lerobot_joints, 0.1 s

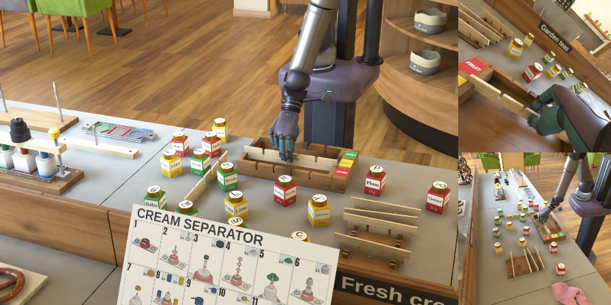R joints -35 40 -26 140 -13 -39 28, 406 70 57, 5 3 -100, 99 10 5, 0, tips 15 37 124, 24 52 125, 6 53 125, -10 43 56, -22 42 51. Torso joints 671. Base. Camera 1737 701 881, -74 -47 -48, -51 86 -5
{"j1.pos": -34.6, "j2.pos": 40.3, "j3.pos": -25.8, "j4.pos": 140.5, "j5.pos": -12.9, "j6.pos": -38.8, "j7.pos": 27.9, "grip.pos": 0, "thumb_x.pos": 15.0, "thumb_y.pos": 36.9, "thumb_z.pos": 123.8, "index_x.pos": 23.7, "index_y.pos": 51.8, "index_z.pos": 125.4, "middle_x.pos": 6.0, "middle_y.pos": 52.7, "middle_z.pos": 125.4, "ring_x.pos": -10.1, "ring_y.pos": 43.4, "ring_z.pos": 55.8, "little_x.pos": -21.8, "little_y.pos": 41.5, "little_z.pos": 50.6, "t1.pos": 671.5, "forward.pos": 0.0, "left.pos": 0.0, "turn_left.pos": 0.0}

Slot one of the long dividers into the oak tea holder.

{"j1.pos": -34.8, "j2.pos": 40.7, "j3.pos": -25.7, "j4.pos": 140.8, "j5.pos": -12.6, "j6.pos": -39.4, "j7.pos": 27.7, "grip.pos": 0, "thumb_x.pos": 16.3, "thumb_y.pos": 47.3, "thumb_z.pos": 120.8, "index_x.pos": 22.6, "index_y.pos": 45.6, "index_z.pos": 122.8, "middle_x.pos": 5.4, "middle_y.pos": 47.0, "middle_z.pos": 122.4, "ring_x.pos": -10.3, "ring_y.pos": 43.7, "ring_z.pos": 55.6, "little_x.pos": -21.4, "little_y.pos": 41.5, "little_z.pos": 50.6, "t1.pos": 671.4, "forward.pos": -0.1, "left.pos": 0.0, "turn_left.pos": 0.0}
